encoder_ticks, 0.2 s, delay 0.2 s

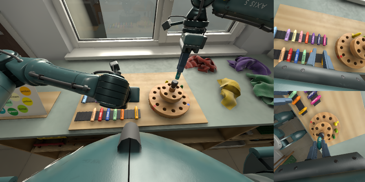R joints 109 44 -94 97 -65 100 -17, 428 -189 229, -18 6 -98, 94 -29 -19, 15. L joints 87 22 -91 133 52 -99 103, 373 26 133, 57 -7 -82, -10 -100 2, 21. Torso joints 282. Base. Head -3 49. Camera 107 -4 467, 66 -3 -75, -5 -100 0
3284,2547,978,3156,1308,3190,1854,15,3039,2300,1016,3567,2644,927,3225,21,282,0,0,2048,2015,2602

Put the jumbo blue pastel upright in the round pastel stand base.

3284,2711,964,3289,1169,3147,1857,9,2999,2436,1062,3560,2820,979,3131,21,282,0,0,2048,2015,2602
